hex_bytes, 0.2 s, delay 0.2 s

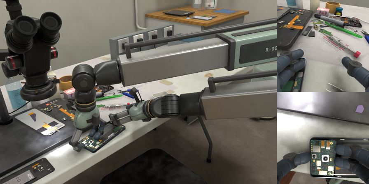R -179 503 617, -9 99 10, 54 -3 84, 38, tips 0 -29 130, 12 27 131, -12 26 130. L -80 479 756, -68 44 58, 63 -4 77, 69, tips 0 44 144, 12 -43 145, -12 -42 145. Camera 509, -2 46 89, 100 3 0

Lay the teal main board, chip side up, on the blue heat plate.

7FF8008037B383480CD0A8008008008008008008008008008008008008008008006C88008008008008008008007F2801
